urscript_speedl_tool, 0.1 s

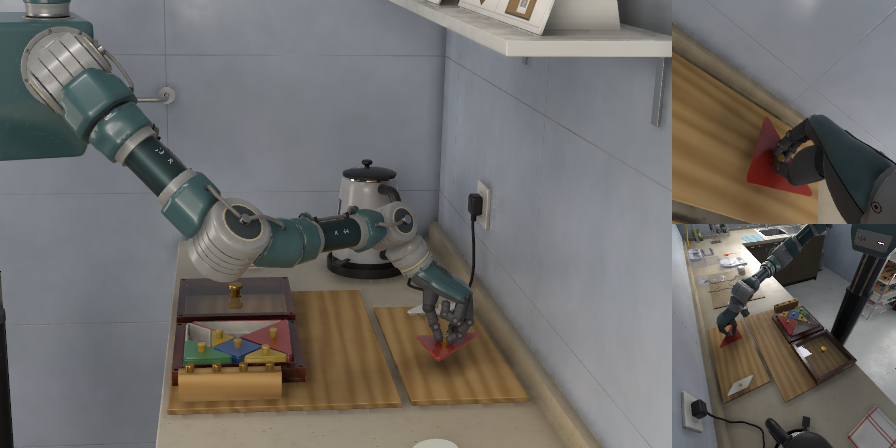R 199 678 1718, 0 100 0, 100 0 3, 4, tips 14 36 125, 25 55 126, 6 54 125, -10 41 57, -22 41 52. Base. Camera 744, 0 27 96, 100 -2 0

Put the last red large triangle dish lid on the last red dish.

speedl(in_tool([0.034, -0.118, -0.035, -0.05, 0.03, -0.72]), a=5)
rq_move(255)
set_thumb([0.000, 0.000, 0.000])
set_index([0.000, 0.000, 0.000])
set_middle([0.000, 0.000, 0.000])
set_ring([-0.003, 0.012, -0.010])
set_little([0.000, 0.000, 0.000])
set_base([0.000, 0.000, 0.00])
